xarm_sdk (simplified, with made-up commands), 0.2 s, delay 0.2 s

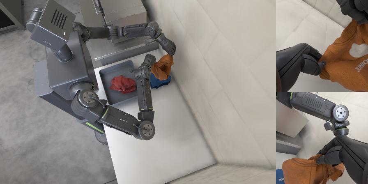R 464 37 374, 29 37 -88, 53 70 47, 2, tips 11 33 106, 18 46 107, 5 48 106, -10 47 101, -23 40 92. L 615 41 373, 39 -15 -91, -31 91 -28, 0, tips 17 -45 98, 17 -56 106, 4 -48 105, -11 -46 102, -23 -47 92. Base. Camera 252 -502 1208, 8 39 -92, 95 -32 -5
right.set_servo_cartesian([464.3, 36.6, 374.3, 151.7, 0.2, 142.6])
right.set_gripper_position(19)
right.move_thumb(11.1, 32.6, 105.9)
right.move_index(18.2, 45.9, 106.6)
right.move_middle(4.8, 48.1, 105.9)
right.move_ring(-10.3, 47.0, 101.5)
right.move_little(-22.6, 39.9, 91.6)
left.set_servo_cartesian([614.7, 41.4, 372.6, -162.8, 18.2, -155.6])
left.set_gripper_position(0)
left.move_thumb(16.6, -45.1, 98.4)
left.move_index(17.1, -55.7, 105.7)
left.move_middle(4.1, -48.3, 104.7)
left.move_ring(-10.8, -45.7, 102.3)
left.move_little(-23.2, -46.7, 91.8)
base.move(0.0, 0.0, 0.0)

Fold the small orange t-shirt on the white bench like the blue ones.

right.set_servo_cartesian([465.1, 31.6, 373.5, 151.7, 0.2, 142.5])
right.set_gripper_position(0)
right.move_thumb(21.9, 85.3, 67.2)
right.move_index(14.4, 13.5, 87.7)
right.move_middle(4.1, 31.7, 97.4)
right.move_ring(-10.1, 42.4, 99.4)
right.move_little(-23.4, 40.5, 91.3)
left.set_servo_cartesian([615.1, 40.6, 370.8, -162.5, 18.6, -155.0])
left.move_thumb(19.8, -71.8, 76.2)
left.move_index(16.8, -25.6, 91.5)
left.move_middle(3.9, -36.3, 98.3)
left.move_ring(-10.9, -46.5, 102.3)
left.move_little(-23.2, -46.6, 91.8)
base.move(-0.1, -0.1, 0.0)
